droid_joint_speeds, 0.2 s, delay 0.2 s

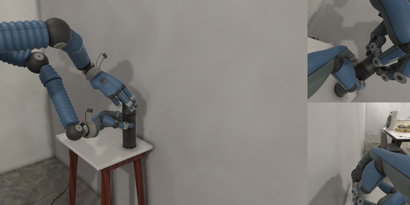R joints 95 -5 58 69 64 88 -5, 839 -12 929, 56 7 -82, 13 -99 0, 64, tips 26 30 198, 42 119 199, 10 121 199, -19 69 91. L joints 72 -9 47 62 17 93 37, 838 -7 826, 96 -20 -21, -21 -98 -1, 66, tips 27 -26 198, 37 -117 199, 7 -119 200, -22 -116 193. Torso joints 314. Camera 286 -1390 1441, 43 84 -32, 89 -45 1

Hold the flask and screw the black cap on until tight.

[-0.02, -0.05, 0.01, -0.11, 0.04, 0.05, 0.00, 0.68, 0.000, 0.000, 0.000, 0.000, 0.000, 0.000, 0.000, 0.000, 0.000, 0.000, 0.000, 0.000, -0.01, -0.02, 0.01, -0.03, 0.03, 0.02, 0.00, 0.66, 0.000, 0.000, 0.000, 0.000, 0.000, 0.000, 0.000, 0.000, 0.000, 0.000, 0.000, 0.000, 0.000]
